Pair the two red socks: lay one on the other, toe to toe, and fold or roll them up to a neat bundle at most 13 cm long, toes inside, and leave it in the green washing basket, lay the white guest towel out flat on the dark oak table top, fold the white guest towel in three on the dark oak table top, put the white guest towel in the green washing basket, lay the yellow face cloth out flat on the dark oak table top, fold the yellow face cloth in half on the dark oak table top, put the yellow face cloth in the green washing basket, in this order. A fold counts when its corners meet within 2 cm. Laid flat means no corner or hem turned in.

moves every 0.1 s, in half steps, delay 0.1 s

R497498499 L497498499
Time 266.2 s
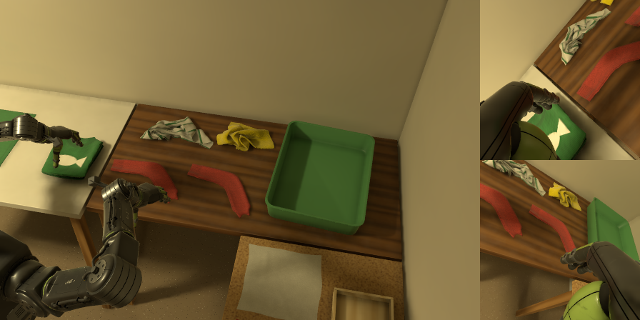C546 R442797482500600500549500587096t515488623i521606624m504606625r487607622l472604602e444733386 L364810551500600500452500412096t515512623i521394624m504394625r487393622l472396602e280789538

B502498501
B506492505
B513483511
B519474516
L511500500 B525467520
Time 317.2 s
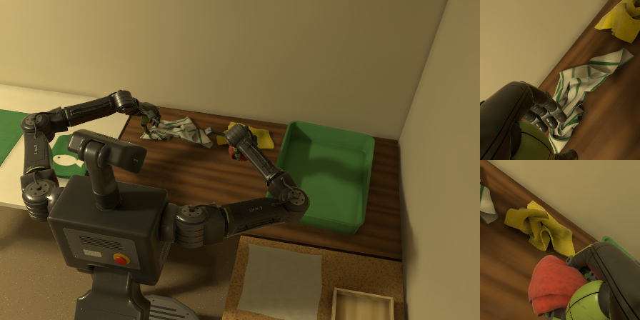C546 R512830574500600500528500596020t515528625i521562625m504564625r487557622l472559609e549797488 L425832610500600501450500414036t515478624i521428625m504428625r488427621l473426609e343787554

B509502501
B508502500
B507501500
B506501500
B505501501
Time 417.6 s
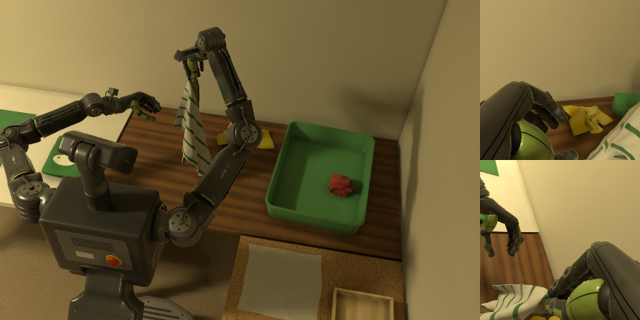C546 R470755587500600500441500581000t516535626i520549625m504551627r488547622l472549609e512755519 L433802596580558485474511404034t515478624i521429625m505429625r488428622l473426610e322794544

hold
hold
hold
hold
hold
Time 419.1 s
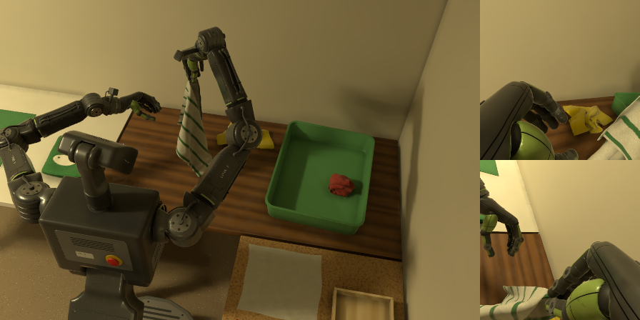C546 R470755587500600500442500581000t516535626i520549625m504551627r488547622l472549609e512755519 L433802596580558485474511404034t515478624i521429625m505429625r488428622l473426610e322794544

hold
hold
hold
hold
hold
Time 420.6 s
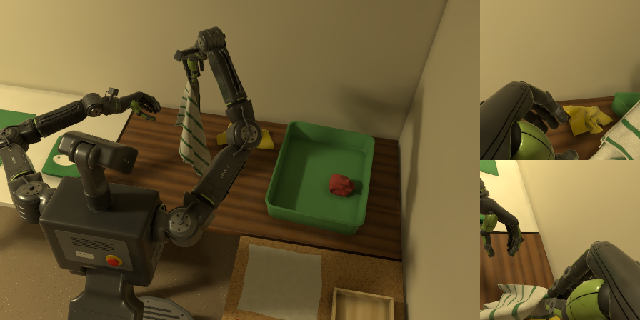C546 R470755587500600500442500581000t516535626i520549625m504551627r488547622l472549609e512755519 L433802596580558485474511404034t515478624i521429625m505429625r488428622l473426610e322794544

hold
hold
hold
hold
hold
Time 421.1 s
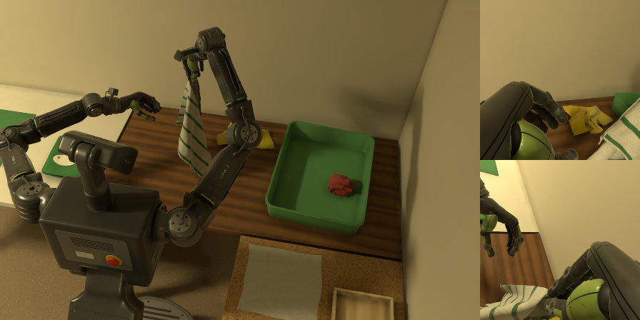C546 R470755587500600500442500581000t516535626i520549625m504551627r488547622l472549609e512755519 L433802596580558485474511404034t515478624i521429625m505429625r488428622l473426610e322794544

hold
hold
hold
hold
hold
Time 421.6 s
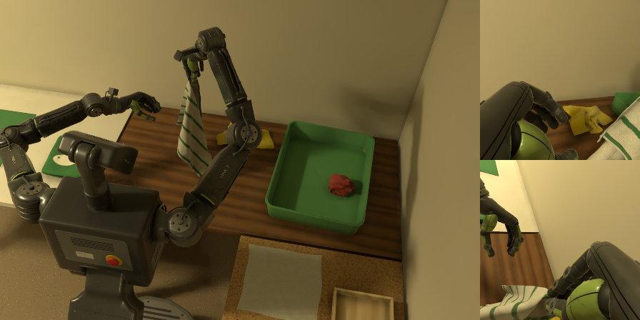C546 R470755587500600500442500581000t516535626i520549625m504551627r488547622l472549609e512755519 L433802596580558485474511404034t515478624i521429625m505429625r488428622l473426610e322794544

hold
hold
hold
hold
hold
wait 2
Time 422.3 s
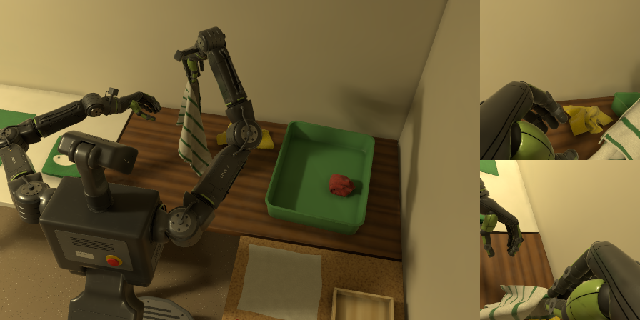C546 R470755587500600500442500581000t516535626i520549625m504551627r488547622l472549609e512755519 L433802596580558485474511404034t515478624i521429625m505429625r488428622l473426610e322794544

hold
hold
hold
hold
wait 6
L519502482494482502500e511506507
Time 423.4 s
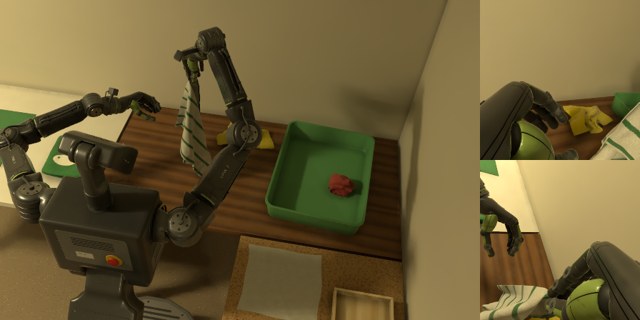C546 R470755587500600500442500581000t516535626i520549625m504551627r488547622l472549609e512755519 L433802596580558485474511404034t515478624i521429625m505429625r488428622l473426610e322794544

Re499494498 L540506469490466502500e531520516
L549504465489460500500e549526523
L551502471489460500500
L549502478491468499500
L544502486494482500500
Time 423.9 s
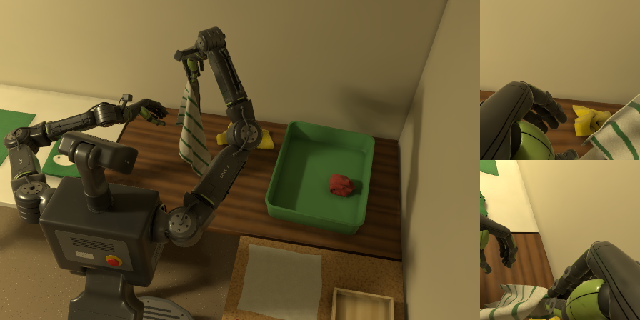C546 R470754587500600500442500581000t516535626i520549625m504551627r488547622l472549609e513755518 L442803591582557503501503400034t515478624i521429625m505429625r488428622l473426610e331798549

L538502495496492499500
L536500500
L534502500
L534500500
L526500501t500496500i500504500m499505500r500505500l500504500
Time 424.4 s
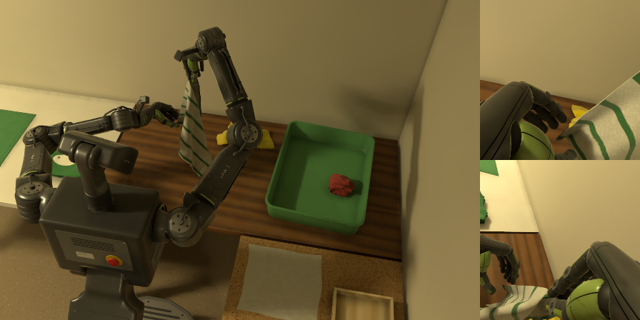C546 R470755587500600500442500581000t516535626i520549625m504551627r488547622l472549609e513755518 L453804590582557508510500400034t515478624i521429625m505429625r488428622l473426610e344799553

L513498500
Lt500496500i500504500m500505500r500505500l500504500
Lt500496500i500504500m500505500r500505500l500505500
Li500504500m500505500r500505500l500505500
Lt500497500i500504500m500505500r500505500l500506499
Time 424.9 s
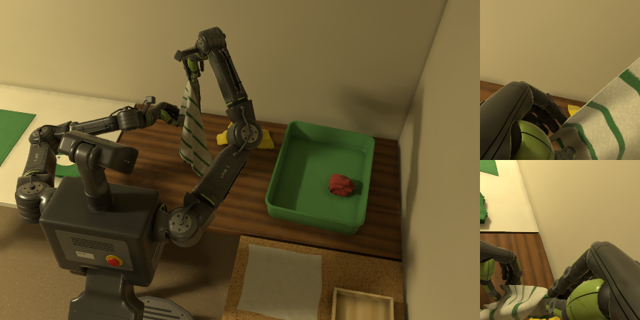C546 R470755587500600500442500581000t516535626i520549625m504551627r488547622l472549609e513755518 L457804591582557508510500400024t515473624i521434625m504435625r488434622l472432610e347800553

Lt500496500i500504500m500505500r500505500l500506499
Lt500496500i500504500m500505500r500505500l500506500
Lt500496500i500504500m500506500r500505500
Lt500496500i500505500m500506500r500505500l500505500
Lt500496500i500505500m500506500r500505500l500506500
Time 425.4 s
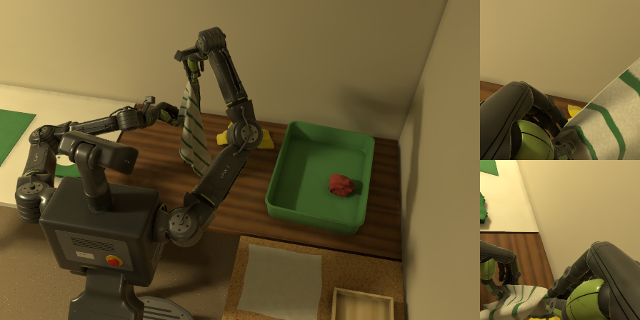C546 R470755587500600500442500581000t516535626i520549625m504551627r488547622l472549609e513755518 L457804591582557508510500400011t515468624i521440625m504443626r488442622l472441609e347800553

Lt500496500i500505500m500506500r500505500l500506500
Lt500496500i500505500m500506499r500505500l500505500
Lt500496500i500505500r500505500l501505500
Lt500496500i500505500m500503500r500505500
Lt499495500i500506499
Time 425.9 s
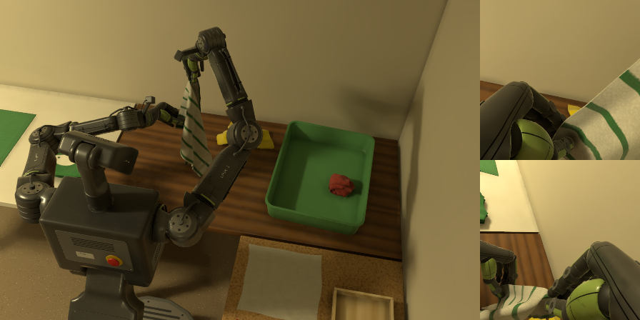C546 R470755587500600500442500581000t516535626i520549625m504551627r488547622l472549609e513755518 L457804591582557508510500400000t516462624i521447626m504452625r487450622l472449609e347800553

Lt499494500
Lt500493499
Lm501502499
Lt501489496i499507497m501504497
Lt501485495i499509497m501505497
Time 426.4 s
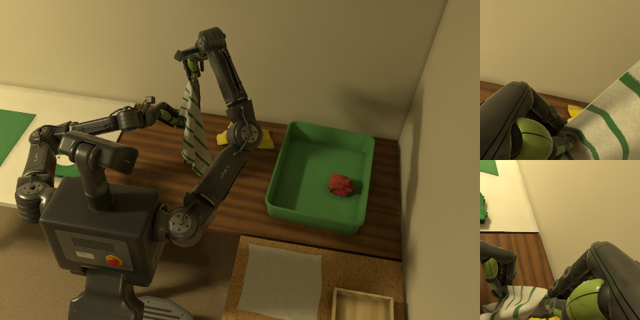C546 R470755587500600500442500581000t516535626i520549625m504551627r488547622l472549609e513755518 L457804591582557508510500400000t515462626i522449626m503452627r487453622l473451609e347800553

Lt501485494
hold
hold
hold
Li498508497
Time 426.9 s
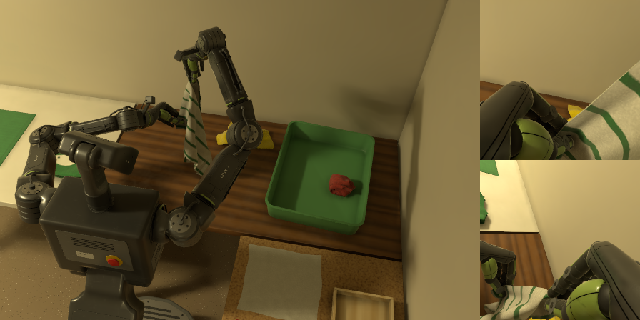C546 R470755587500600500442500581000t516535626i520549625m504551627r488547622l472549609e513755518 L457804591582557508510500400000t515461625i522450626m504452626r487453622l473451609e347800553

hold
hold
Lt501485495
hold
hold
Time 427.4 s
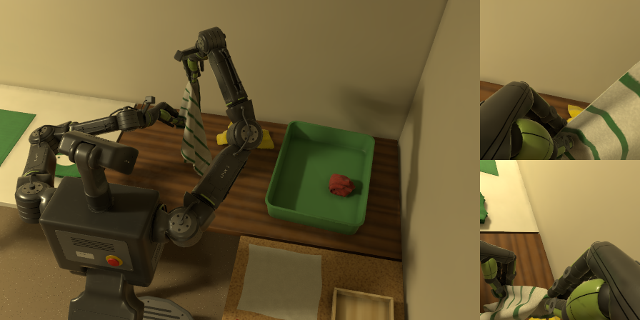C546 R470755587500600500442500581000t516535626i520549625m504551627r488547622l472549609e513755518 L457804591582557508510500400000t515461625i522451625m504452626r487453622l473451609e347800553

hold
hold
hold
hold
hold
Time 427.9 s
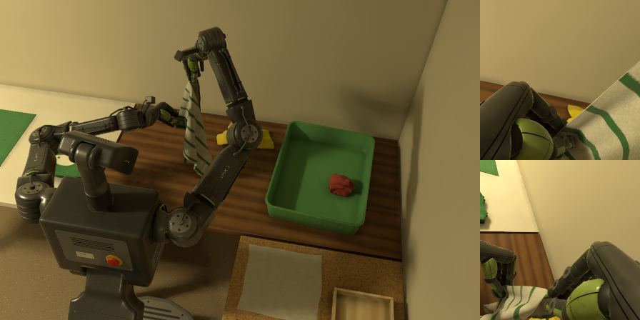C546 R470755587500600500442500581000t516535626i520549625m504551627r488547622l472549609e513755518 L457804591582557508510500400000t515461625i522451625m504452626r487453622l473451609e347800553

hold
hold
hold
hold
L497498499
hold
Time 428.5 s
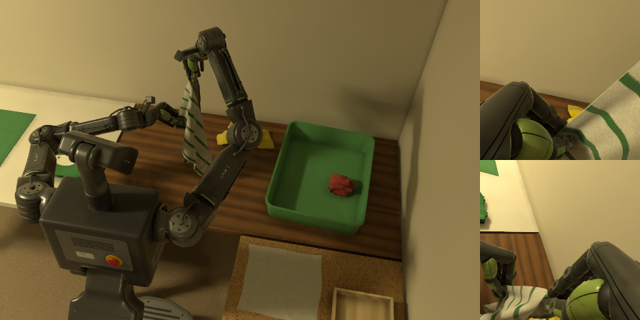C546 R470755587500600500442500581000t516535626i520549625m504551627r488547622l472549609e513755518 L457804591582557508510500400000t515461625i522451625m504452626r487453622l473451609e347800553

hold
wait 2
R498500513500512500500 L471480519502508516500e479458501
R496504529500524500500 L443460537503518531500
R491504535500528500500 L432446546502522535500
R491504535502528499500 L433450545502524535500
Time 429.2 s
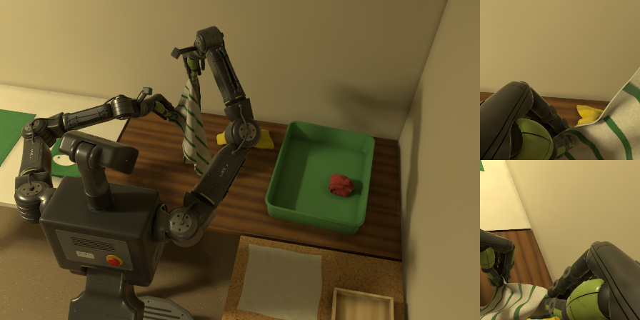C546 R470755591500600500451500587000t516535626i520549625m504551627r488547622l472549609e511754519 L449800596573569502501502400000t515461625i522450625m504452626r487453622l473451609e343792554

R495504538504528501500 L440448547504522535500
R497506539507526502500 L447448547506518534500
R499508543509524501500 L454448550512514532500
R500510547511522502500 L458450555515510531500
R497510552517520505500 L463450558519506529500
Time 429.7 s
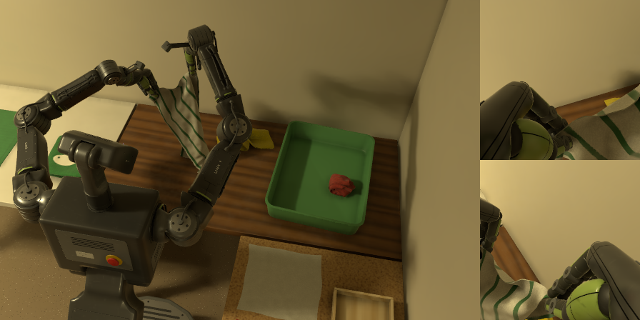C546 R469758603499600505474495596000t516535626i520549625m504551627r488547622l472549609e505753522 L433787610548588497484505402000t515461625i522450625m504452626r487453622l473451609e342777553

R499512556520518503500 L469450560524504525500
R499512558522516503500 L472448563526504525500
R499512558523516505500 L472448565525502523500
R500512558523518505500e485512512 L474450565525502523500
R498512558523518505500e481512511 L474450565528502524500
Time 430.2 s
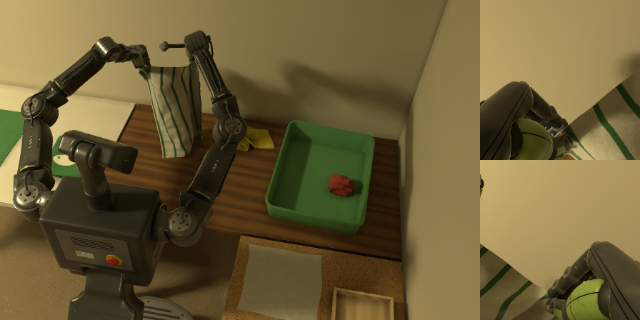C546 R469761620498597523491477597000t516535625i520549625m504551627r488547622l472549609e502757525 L424774628527595515477521405000t515461625i522450625m504452626r487453622l473451609e351767553

R498512558523516505500e476516517 L474450563528502524500
R498512554520514503500e474518518 L474452558525502521500
R499506532513510502500e481510511 L485470535517502513500
hold
hold
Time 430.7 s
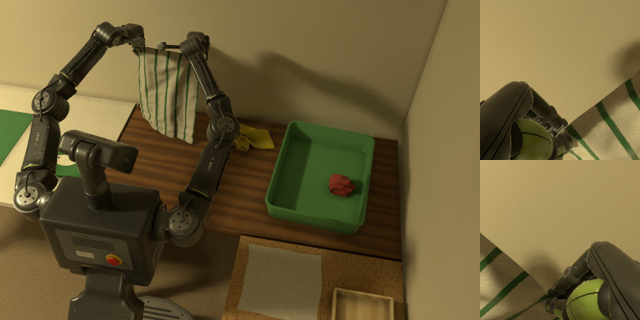C546 R469765634499593537504463593000t515535625i520549625m504551627r488547622l472549609e497760529 L418764643511594532470534411000t515461625i522450625m504452626r487453622l473451609e361759552

hold
hold
hold
L501500497
hold
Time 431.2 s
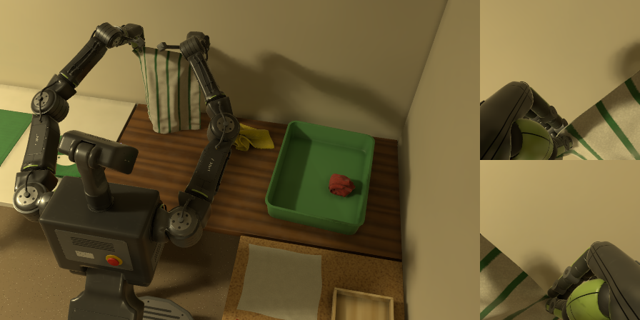C546 R469764634500592538504462592000t515535625i520549625m504551627r488547622l472549609e497760528 L418764643511594533470535411000t515461625i522450625m504452626r487453622l473451609e361760552

hold
L501498496
hold
hold
hold
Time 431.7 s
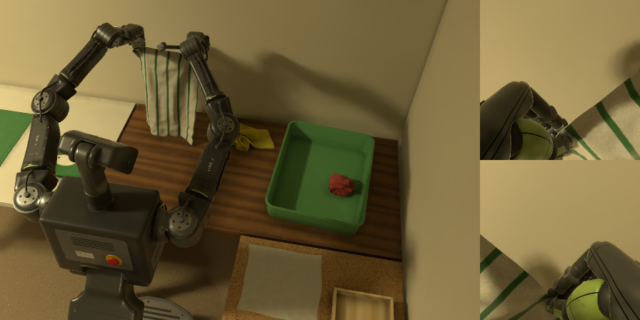C546 R469764634500592538504462592000t515535625i520549625m504551627r488547622l472549609e497760528 L419765643511594533470535411000t515461625i522450625m504452626r487453622l473451609e361760552

hold
hold
hold
hold
hold
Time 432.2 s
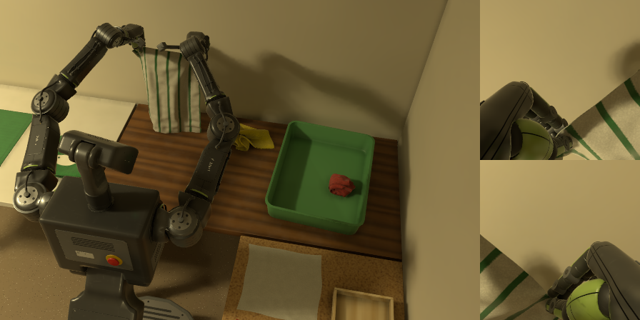C546 R469764634500592538504462592000t515535625i520549625m504551627r488547622l472549609e497760528 L419765643511594533470535411000t515461625i522450625m504452626r487453622l473451609e361760552

B503500500
B511500500
B523500500
B534500500
B540500500
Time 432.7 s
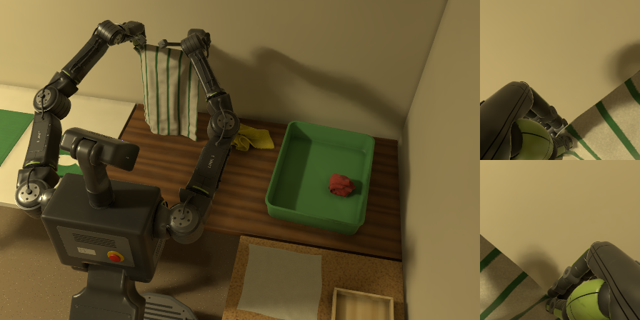C546 R470764639500592539504461592000t515535625i520549625m504551627r488547622l472549609e497760533 L419764648511594534470535411000t515461625i522451625m504452626r487453622l473451609e362760557

B538500500
B531500500
B520500500
hold
hold
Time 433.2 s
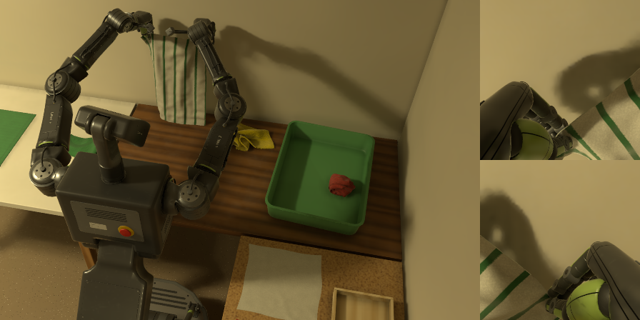C546 R473765658500593538504462593000t515535625i520549625m504551627r488547622l472549609e502760550 L423766666511594532470534411000t515461625i522450625m504452626r487453622l473451609e364760574

hold
hold
hold
hold
hold
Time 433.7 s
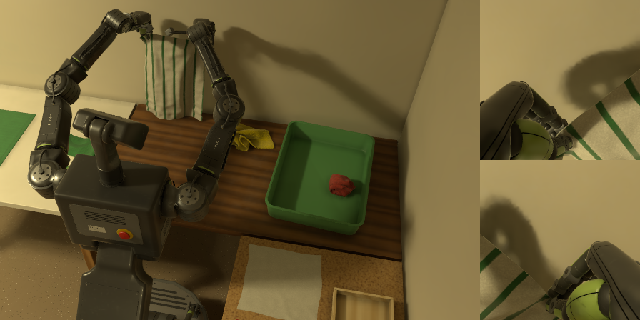C546 R473765656500593538504462592000t515535625i520549625m504551627r488547622l472549609e501760551 L422765665511594533470535411000t515461625i522450625m504452626r487453622l473451609e365760574

hold
hold
hold
hold
hold
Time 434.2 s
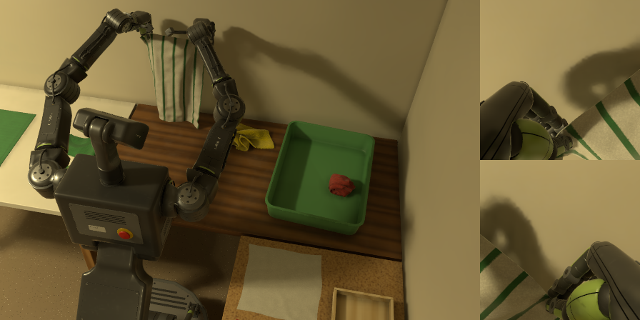C546 R473764656500592538504462592000t515535625i520549625m504551627r488547622l472549609e501760551 L422764665511594533470535411000t515461625i522450625m504452626r487453622l473451609e365760574

R494520472490500497500 L496520472493500505500
R489542445482500496500 L492542443486500507500
R489552434477502495500 L486550433484498508500
R488554432478502497500 L488552432484498508500
R488558432482500498500 L488558432485500505500
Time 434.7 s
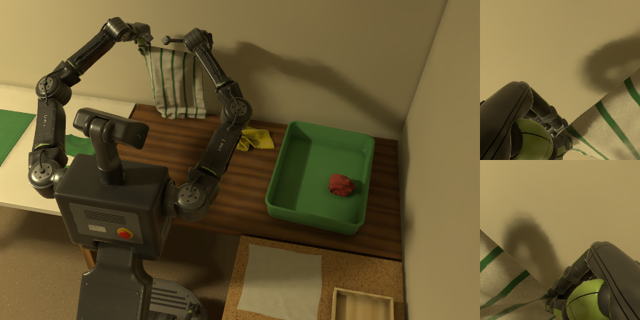C546 R471772647502596528504472596000t515535625i520549625m504551627r488547622l472549609e506762549 L421772656507596526469527409000t515461625i522450625m504452626r487453622l473451609e357763575

R491562433485500499500e540520486 L489560434487500505500e454522495
R490564431485500501500e539520484 L488564432487500505500e453522494
R489566429488500502500e537526485 L488566430488500502500e453526494
R488566430488500502500e535528485 L488566430488500502500
R488566430488500502500 L488568432488500502500
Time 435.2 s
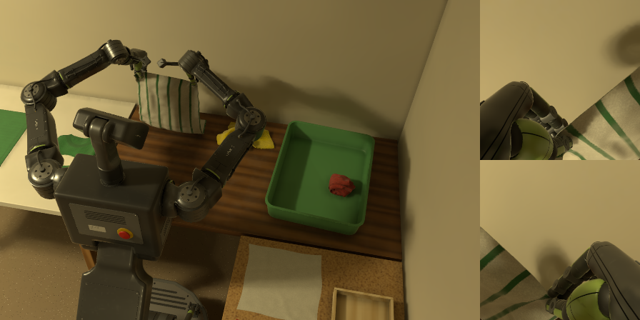C546 R468791627502599514504486599000t515535625i520549625m504551627r488547622l472549609e518768545 L417791636503599514469514406000t515461625i522450625m504452626r487453622l473451609e344769573

R490566431488498502500 L489566434490500502500
R491568433488498502500 L486566433488500502500
R489568434488500502500 L489566434488500502500
R490568436487500500500 L490568436486500503500
R490566442484500502500e511524494 L490568442484500504500
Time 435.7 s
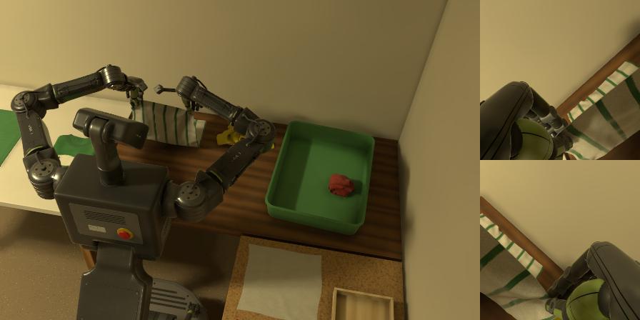C546 R464810608501600504504496600000t515535626i520549625m504551627r488547622l472549609e526776540 L414810618501600504469504405000t515461625i522450625m504452626r487453622l473451609e334777571

R491570446480500503500e509524495 L491570446481500505500
R491572452477500502500e504524499 L493570451477500506500
R493572458475500501500 L493572458476500509500
R493570464473500501500 L493572464476502509500e506518504
R494574466470500500500 L495574463471502508500e510522505
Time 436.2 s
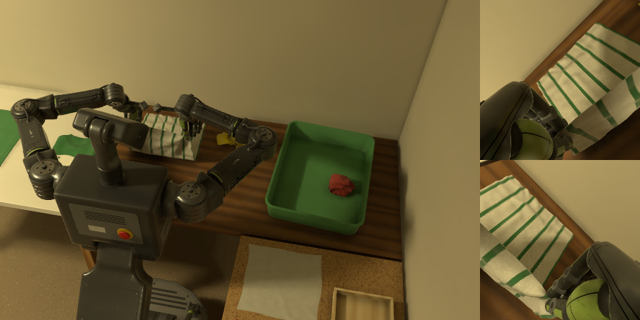C546 R462828596499599486504514599000t515535626i520549625m504551627r488547622l472549609e528783539 L412828605496599487469486406000t515461625i522450625m504452626r487453622l473451609e332785570

R494576466470500500500 L496572465471500508500
R493568469473500501500 L495568470474500509500
R497542480481500500500 L497542480485500505500
L499512492494500502500
hold
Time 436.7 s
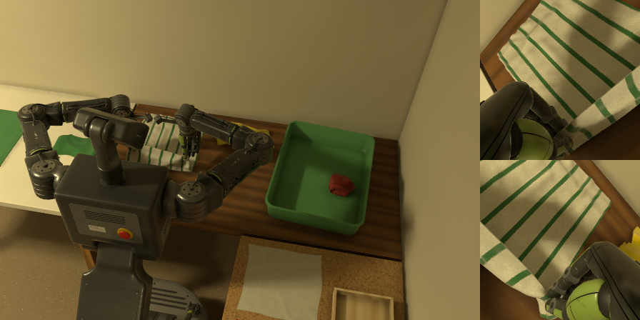C546 R461846587498593462504538592000t516535626i520549625m504551626r488547622l472549609e526791541 L410846596488593464471463412000t515461625i522450625m504452626r487453622l473451609e334791571

hold
hold
hold
R500498500
L500496500
hold
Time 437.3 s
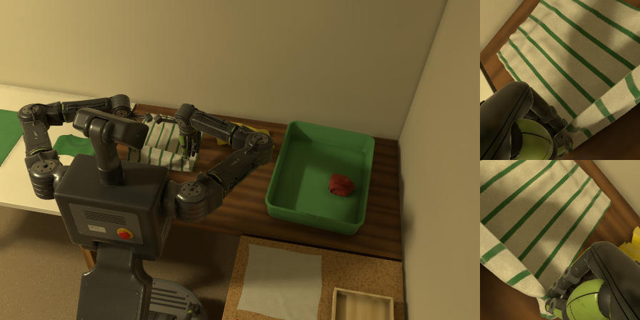C546 R461846587498593462504538593000t516535626i520549625m504551626r488547622l472549609e526791541 L410846597488593464471462412000t515461625i522450625m504452626r487453622l473451609e334791571

R499498498
hold
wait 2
B496500500
B483500500
B467500500
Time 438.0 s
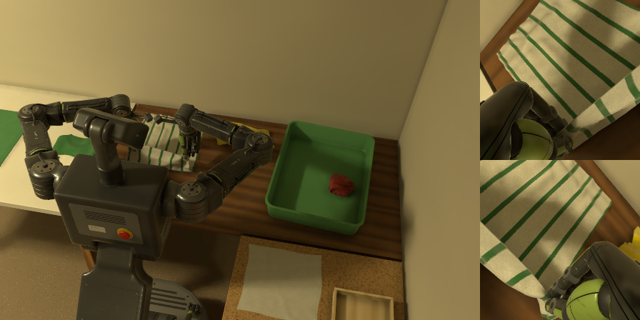C546 R460846587498592462504538592000t516535626i520549625m504551626r488547622l472549609e525791541 L410846596488593464471462412000t515461625i522450625m504452626r487453622l473451609e334791571

B456500500
L498492488 B454500500
B461500500
B474500500
hold
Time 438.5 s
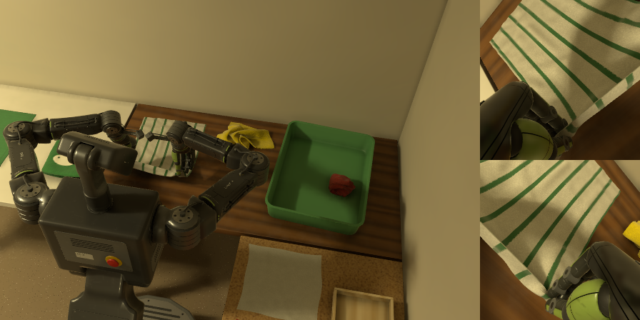C546 R456845564499593463504537593000t516535626i520549625m504551626r488547622l472549609e522791520 L406845573488593465471463412000t515461625i522450625m504452626r487453622l473451609e331791550

R502506512
hold
hold
hold
hold
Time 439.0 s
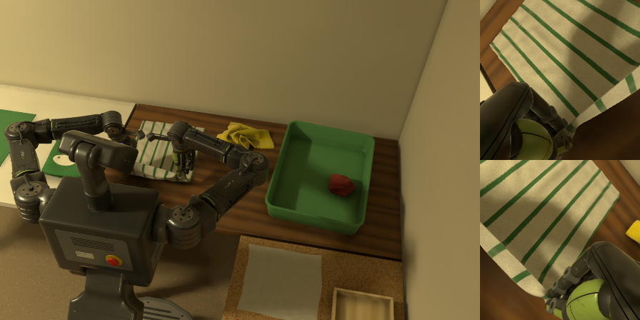C546 R456846565498592462504538592000t516535626i520549625m504551626r488547622l472549609e521792518 L406846574488593464471462412000t515461625i522450625m504452626r487453622l473451609e331791548

hold
hold
hold
hold
hold
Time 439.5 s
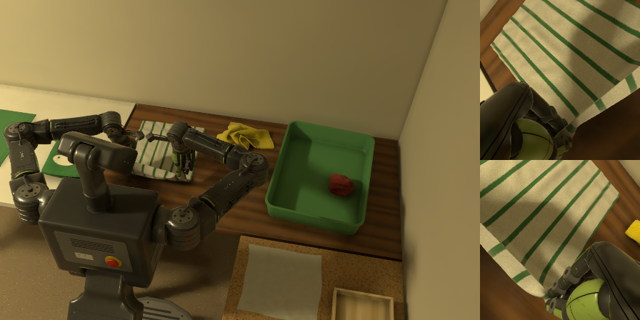C546 R456846565498593462504538592000t516535626i520549625m504551626r488547622l472549609e521791518 L406846574488593464471462412000t515461625i522450625m504452626r487453622l473451609e330791548

R497506486517498500500 L495508487518498496500
R493518475534496500500 L490518478533496490500
R489522470540496500500 L489522470538496488500
R490522472540496500500 L490522472538496488500
R490524472541496502500 L491524474538496488500
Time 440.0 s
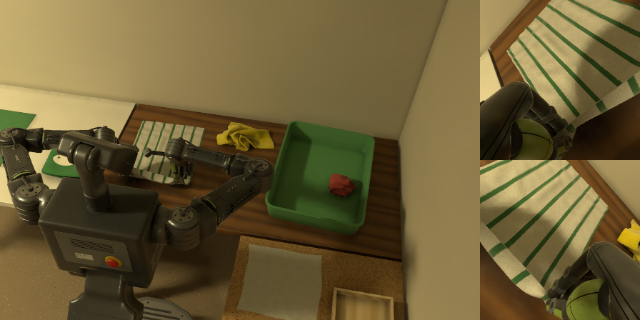C546 R455850561500599485502515599000t516535626i520549625m504551626r488547622l472549609e525794514 L404850570495599486471486405000t515461625i522450625m504452626r487453622l473451609e324794544

R490526472539496503500 L491526474538498488500
R492524473539498501500e508540480 L492524473536498489500
R493522475537498502500e504538482 L493524475535498490500
R492522473535498502500e502540482 L493524475533498492500
R495524474532500501500 L495524474531498493500
